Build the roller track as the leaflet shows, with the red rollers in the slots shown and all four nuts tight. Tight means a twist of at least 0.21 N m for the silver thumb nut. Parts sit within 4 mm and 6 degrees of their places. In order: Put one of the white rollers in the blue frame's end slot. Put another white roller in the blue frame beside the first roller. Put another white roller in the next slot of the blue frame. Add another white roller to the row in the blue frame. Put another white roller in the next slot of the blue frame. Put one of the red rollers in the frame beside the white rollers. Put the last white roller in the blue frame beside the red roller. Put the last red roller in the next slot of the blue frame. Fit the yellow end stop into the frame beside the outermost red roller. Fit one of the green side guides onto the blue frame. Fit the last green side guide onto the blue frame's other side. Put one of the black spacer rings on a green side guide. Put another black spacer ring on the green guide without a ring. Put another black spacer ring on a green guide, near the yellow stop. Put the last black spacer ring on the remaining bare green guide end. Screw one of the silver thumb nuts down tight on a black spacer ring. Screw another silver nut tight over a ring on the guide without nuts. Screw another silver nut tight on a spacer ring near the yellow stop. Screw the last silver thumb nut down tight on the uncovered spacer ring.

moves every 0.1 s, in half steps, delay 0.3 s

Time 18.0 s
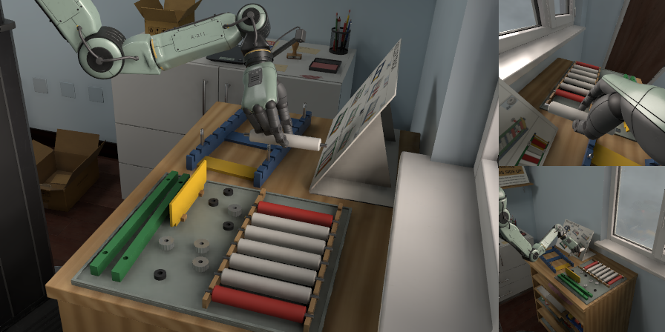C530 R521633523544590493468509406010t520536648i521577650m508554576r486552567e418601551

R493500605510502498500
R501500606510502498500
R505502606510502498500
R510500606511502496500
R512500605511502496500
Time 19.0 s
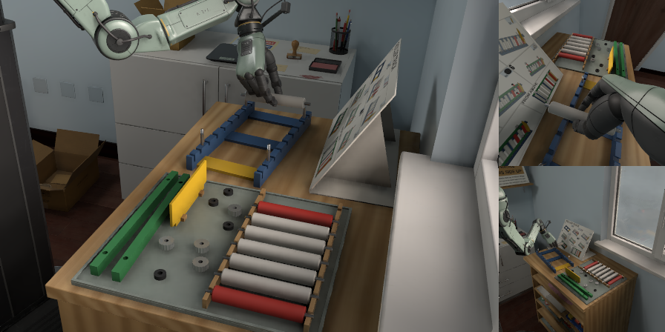C530 R520633581549587506464526410010t520536648i521577649m508554576r486552567e424593573

R512528592510502498500
R508554568
R505568540505500498500
R502562514
R500544500
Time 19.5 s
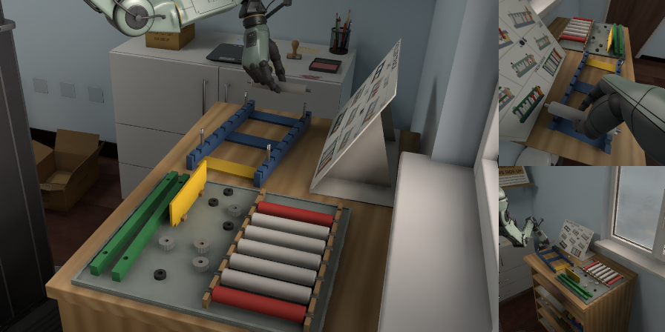C530 R524640610552585511463534413010t520536648i521576649m508554576r486552567e430582586

R499520497
hold
hold
R496504494
R494506488499502502500
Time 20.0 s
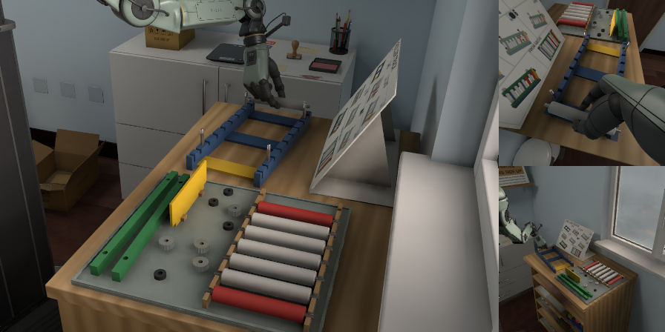C530 R524650612552584513463536414010t520536648i521577649m508554576r486552567e431581587

R497506492
R502506496
R498506499
R496506500t503518495
R498510499
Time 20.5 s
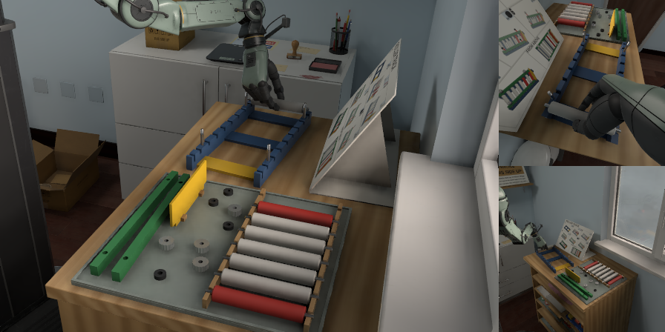C530 R524652611552585512463535414010t520536648i521577649m508554576r486552567e431581587

R501514498
R501514498
R500516500t502514496i502487496
R498512499t501505499i501495499
R498504499t500499500i500501500
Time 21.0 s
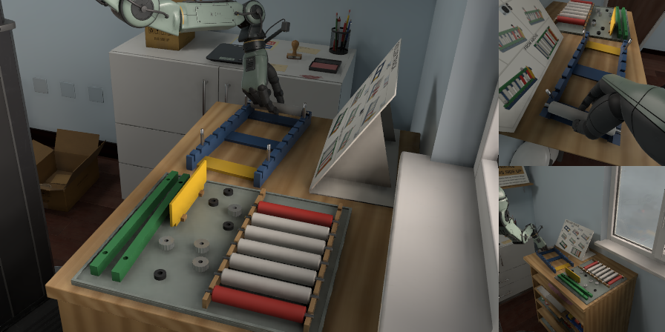C530 R524655610552585512462535414010t520536648i521577649m508554576r486552567e431580587

R498502499
Rt500499500i500501500
hold
Rt500498500i500502500
Ri499502500
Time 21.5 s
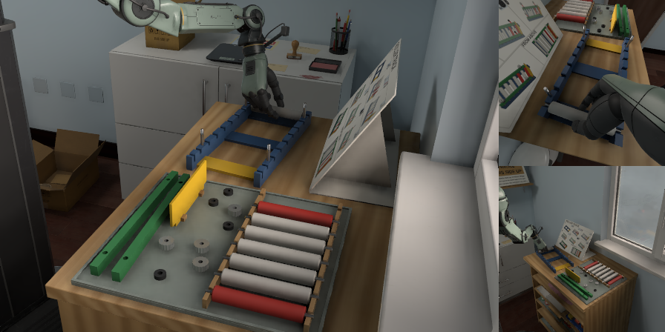C530 R523657610552585512463535414013t520534649i521578650m508554576r486552567e432580587

R499492497
R496470489i500499500m500500501r500500501
R492448479t500499500i500501500m500499506r500498505
R490438464m500498509r500499506
R491434454m500499505r500499506
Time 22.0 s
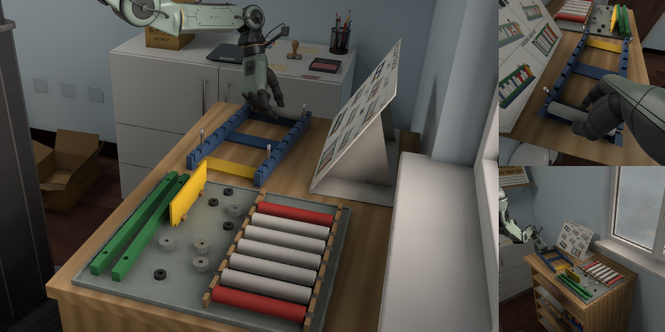C530 R523654610552585512463535414016t520532649i520580650m508554576r486552568e430582586

R493444435496498500500m500500503r501499506
R497460412492498503500t500501500m500500507r501498506
R500478396492498503500
R501490390492498503500t500506499i500496499m500500503r500499501
R501496390490498502500t499500500i500499500m500501501r500500501
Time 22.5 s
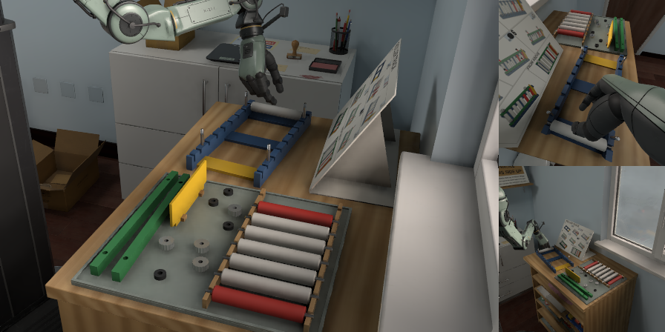C530 R521639594551585511463533413016t520531649i520582650m508552585r487549578e424591576

R503496391490498502500t500502500i500498500
R504498393490498502500t500497501i500503501r500500501
R504500393489498504500t500498500i500500501
R503500391489498504500
R501500390490498502500i500499500
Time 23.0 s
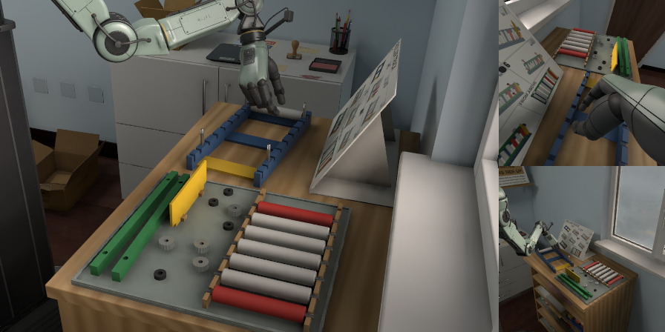C530 R521637566549587506465526410013t520534648i520580650m508552589r487549580e421597563

R503500391492498503500
R502500393492498503500
R502500393490498502500
R504500393490498502500
R504498393490498502500
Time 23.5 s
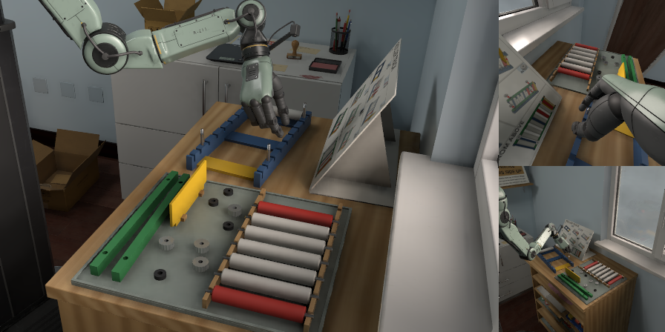C530 R522637536545589501467518407016t519532648i521580650m508553589r487549580e419600552

R502498393490498502500
R502500393490498502500
R504500393490498502500
R504504393490498502500
R504510393490498502500
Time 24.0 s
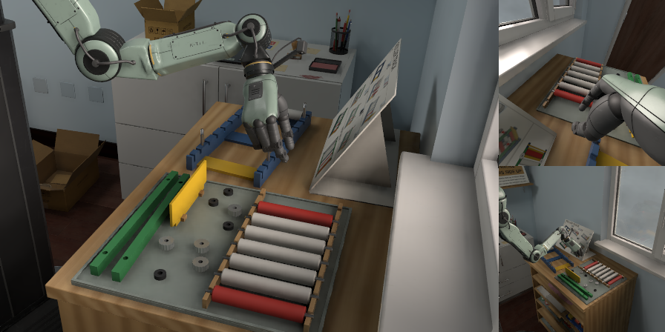C530 R523637505543590495469509405016t519532648i521580650m508553589r487549580e420600542

R502528406491498500500
R503550424493498501500
R502560454
R501556485
R500536500
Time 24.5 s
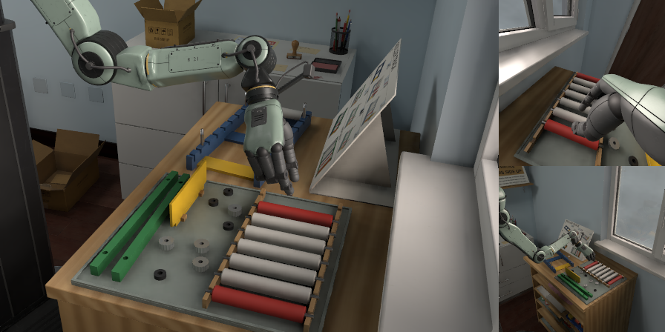C530 R523644475540591489471501404016t519532648i521580650m508553589r487549580e422597533

hold
R501502503
hold
hold
hold
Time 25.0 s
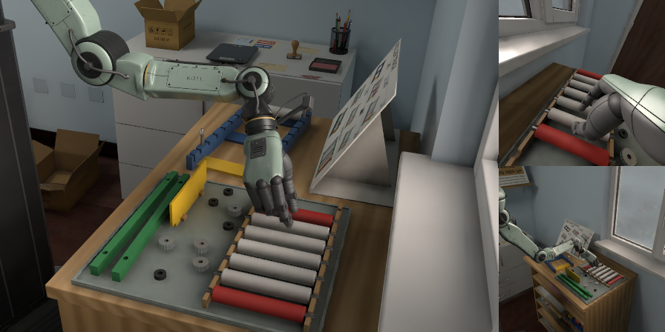C530 R523652473540591488471500404016t519532648i521580650m508553589r487549580e422597532

R501498503
R503498504
hold
hold
R498506499
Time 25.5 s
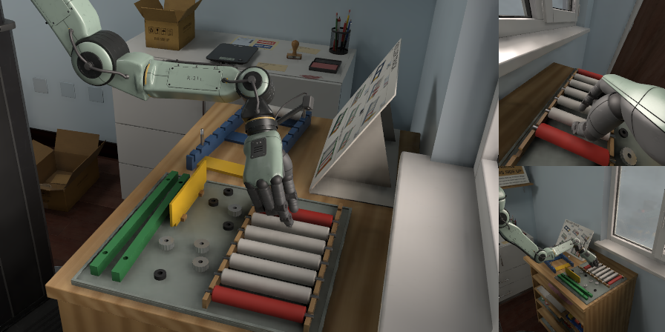C530 R524652473540591488471500404016t519532648i521580650m508553589r487549580e422597532

R497514501
R497520501
R500522500
R500522500
R500522500
